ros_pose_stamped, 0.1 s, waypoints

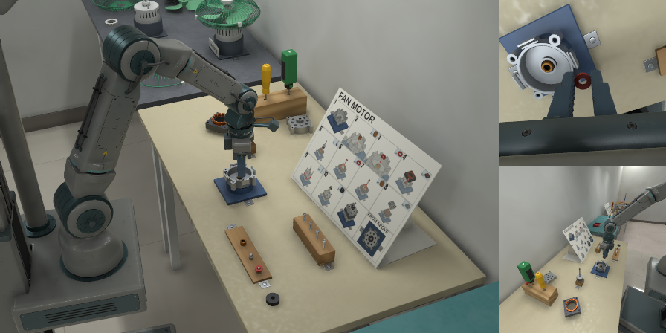R 472 167 105, 0 0 -100, -17 -99 1, 18. Base. Camera 184 -1167 1112, 18 79 -59, 97 -23 -1
pose: {position: {x: 0.4718, y: 0.1673, z: 0.1046}, orientation: {x: 0.996, y: -0.084, z: -0.001, w: 0.003}}
gripper: {position: 0.0176}
base: {forward: 0.0000, left: 0.0000, turn_left: 0.000}

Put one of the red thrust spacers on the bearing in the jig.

pose: {position: {x: 0.4752, y: 0.1949, z: 0.1014}, orientation: {x: 0.996, y: -0.084, z: 0.000, w: 0.000}}
gripper: {position: 0.0000}
